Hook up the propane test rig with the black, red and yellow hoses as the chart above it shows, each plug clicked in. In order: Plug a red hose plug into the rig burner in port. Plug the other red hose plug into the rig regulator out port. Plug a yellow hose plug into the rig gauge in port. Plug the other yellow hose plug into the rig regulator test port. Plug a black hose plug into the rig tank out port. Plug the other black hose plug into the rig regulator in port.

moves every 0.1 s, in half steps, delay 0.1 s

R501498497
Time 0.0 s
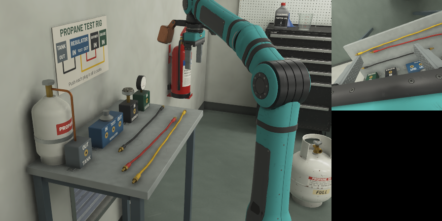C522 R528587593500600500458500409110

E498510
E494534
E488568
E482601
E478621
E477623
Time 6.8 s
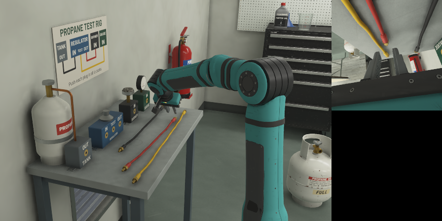C522 R509650627523577560407500536026

R505552513
R504540505
R503524501
hold
hold
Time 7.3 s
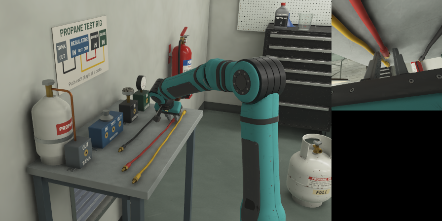C522 R510660631523577560407500536026

hold
hold
R501498497500500500474
hold
hold
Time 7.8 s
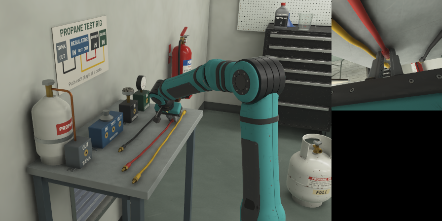C522 R510661631523577560407500536014

hold
R497486497500496500500
R494466496500488500500
R485448495500474500500
R476442492500456500500
R465448490500440500500
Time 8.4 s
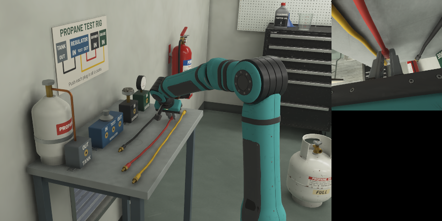C522 R509658631520577561405500531013

R458458488501428502500
R455470488500424502500
R455478488502422502500
R454484487502424502500
R455488490502426502500
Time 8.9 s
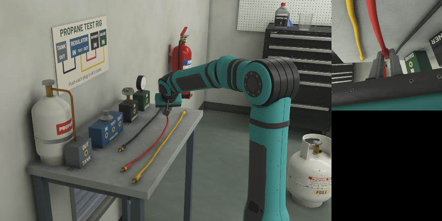C522 R501651629489577563402501482013

R457490490501428502500
R455490491501428503500
R453492492501426503500
R446496494499424502500
R441498497499420502500
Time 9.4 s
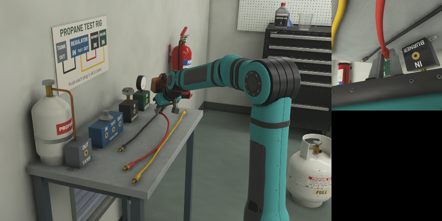C522 R492650627461577551421501439013

R436500500499424502500
R436502502500428503500
R441504505501440502500
R450506507501452502500
R462506506501468502500
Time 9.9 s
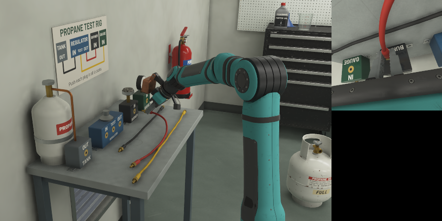C522 R480651628443577528457501410013

hold
hold
hold
hold
hold
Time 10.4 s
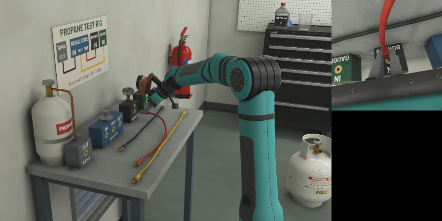C522 R476652629439577522467500406013

R492498501
R484500503
R480500505
R481500507
R480496505
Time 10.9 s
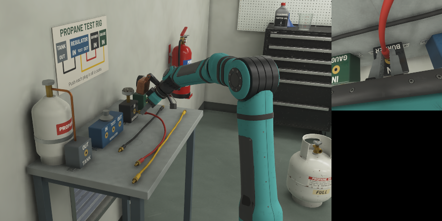C522 R474652630440577521467500406013

R479496505
R474496505
R473498507
R471498508
R475498507500498500500
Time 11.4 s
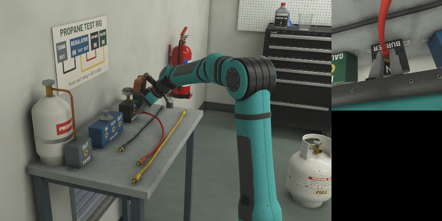C522 R471652631440577521467500406013

hold
R487498505
R496498501
R504498499
R505498496
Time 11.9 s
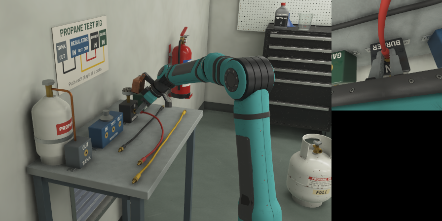C522 R469652631440578520468500405013

hold
hold
hold
R503498497500500500519
hold
hold
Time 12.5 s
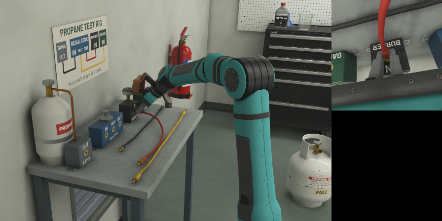C522 R469652631440577521467500405017

R501496497
hold
hold
hold
R509476478500492500500
R515454452500480500500
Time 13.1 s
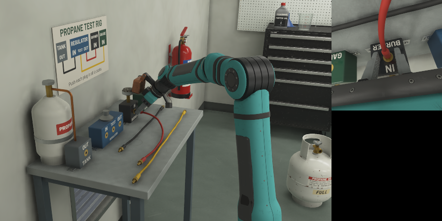C522 R470652631440577521468500405032

R521442413501462502500
R521444377501444502500
R516458352498430500500
R512468337498422500500
R508480331498418500500
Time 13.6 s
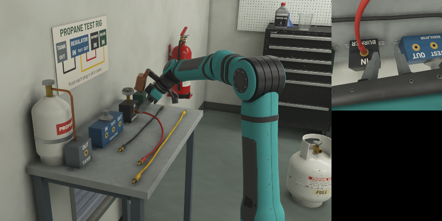C522 R473643612436577502497501400032

R508486326498416502500
R507492325498414502500
R506496324498414500500
R505500325498414499500
R505502326498416499500
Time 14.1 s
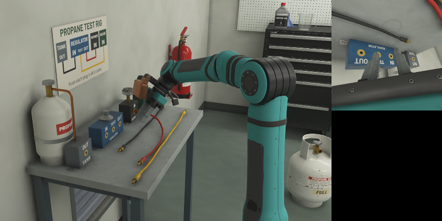C522 R474642580444577469550501413032

R504504330497418501500
R504504339496422499500
R503504363497432500500
R503504388497444500500
R503502427497464499500
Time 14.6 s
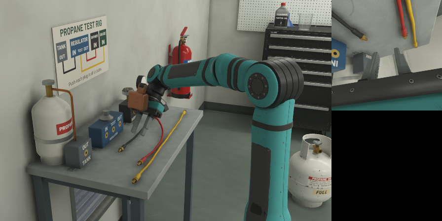C522 R475643549467577445586500449032

hold
hold
R501498493
R501498497500498500500
R501498497
hold
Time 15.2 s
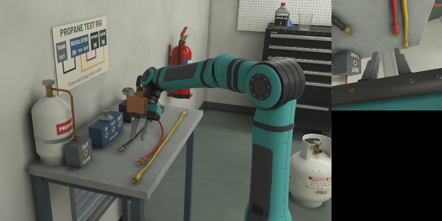C522 R475643543474576441592499460032

R502502495500500500489
R512520477
R522542460501502502500
R529560450
R527568453501504502500
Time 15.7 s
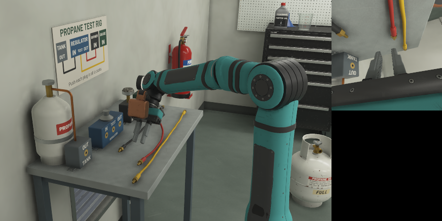C522 R477647539474576441591500460021

R520564465
R513554479
R506534489
R498518496
R492506502
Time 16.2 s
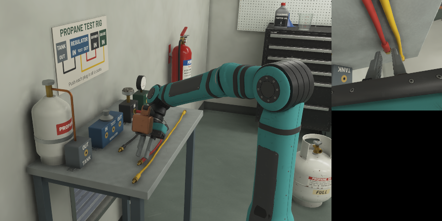C522 R480658534473576441591500458021

R486500504
R489500505
R493502503
R497510499
R499516498
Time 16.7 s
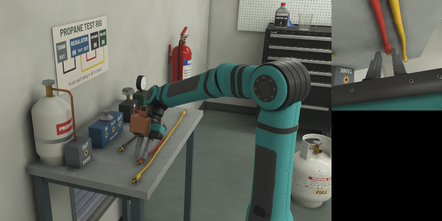C522 R478659535473576441591500458021

R501516497
hold
hold
hold
hold
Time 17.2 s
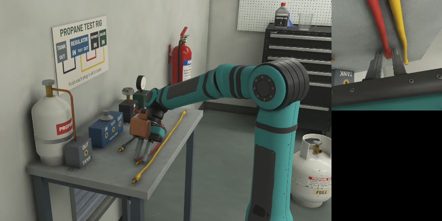C522 R478661535473576441591500458021

R499498498500500500479
hold
hold
hold
R502486504502504499500
R500466515502512499500
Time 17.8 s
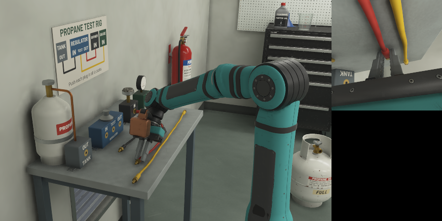C522 R477661535473576441591500458014

R498448538500526500500
R496442566500546500500
R493450591500564500500
R492460607501576502500
R491470617501584502500
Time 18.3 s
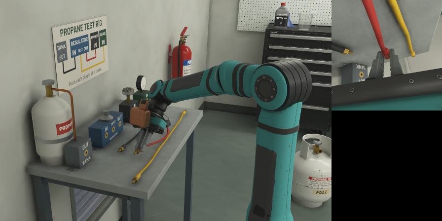C522 R477654544462576448581499441014

R491480624501588501500
R490486625503588500500
R486490625503590500500
R482494622503590499500
R474496619504590501500
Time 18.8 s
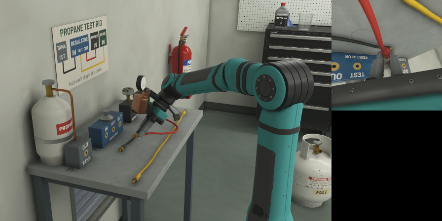C522 R475650567440577476537499407014

R467498609504584501500
R461502596504578501500
R458504575502566502500
R458508553502552502500
R465506532502536502500
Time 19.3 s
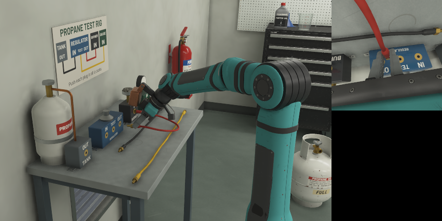C522 R469650586437577508487499401014

R477504516
R489500505
hold
hold
hold
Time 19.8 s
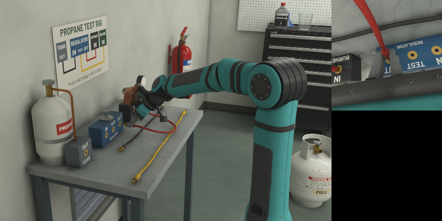C522 R464652592439576521468500405014

R492498501
R484500503
R480500505
R480498505
R480496505
R479496505
